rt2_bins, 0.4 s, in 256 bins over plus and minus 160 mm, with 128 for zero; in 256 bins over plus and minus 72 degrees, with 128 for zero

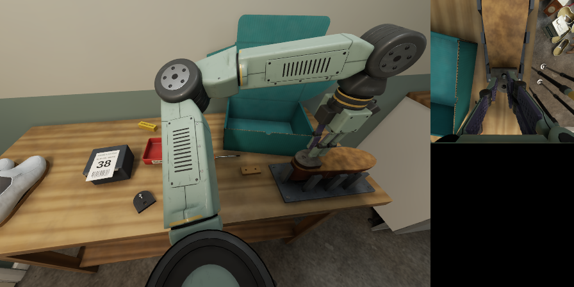R 515 -312 171, 1 0 -100, -100 -4 -1, 18. Base. Head -4 46. Camera 236 -6 498, 69 -5 -72, -7 -100 0

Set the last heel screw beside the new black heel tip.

0 124 127 126 128 129 128 216 128 128 128 128 128
